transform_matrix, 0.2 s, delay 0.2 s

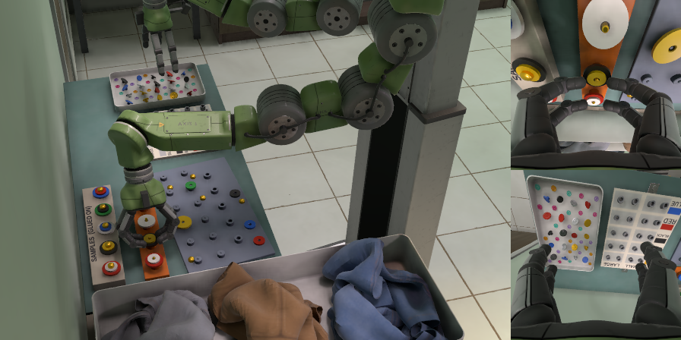R 395 -419 164, 0 0 -100, 0 100 0, 126, tips 18 -74 147, 18 74 147, -18 74 147, -18 -74 147. L 587 114 38, 3 36 -93, -100 7 0, 26, tips 18 21 131, 18 -21 131, -18 -19 130, -18 19 130. Base. Camera 803 1208 1174, -30 -70 -65, -92 38 0
right matrix: -1.000 0.000 -0.001 0.395 0.000 1.000 0.001 -0.419 0.001 0.001 -1.000 0.164; gripper: 0.126; thumb: 0.018 -0.074 0.147; index: 0.018 0.074 0.147; middle: -0.018 0.074 0.147; ring: -0.018 -0.074 0.147
left matrix: -0.067 -0.997 0.025 0.587 -0.932 0.071 0.355 0.114 -0.356 0.000 -0.934 0.038; gripper: 0.026; thumb: 0.018 0.021 0.131; index: 0.018 -0.021 0.131; middle: -0.018 -0.019 0.130; ring: -0.018 0.019 0.130
base: 0.000 0.000 0.000

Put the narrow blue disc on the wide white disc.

left matrix: -0.067 -0.997 0.025 0.587 -0.932 0.071 0.356 0.114 -0.357 0.000 -0.934 0.049; thumb: 0.018 0.021 0.130; index: 0.018 -0.021 0.130; middle: -0.018 -0.020 0.131
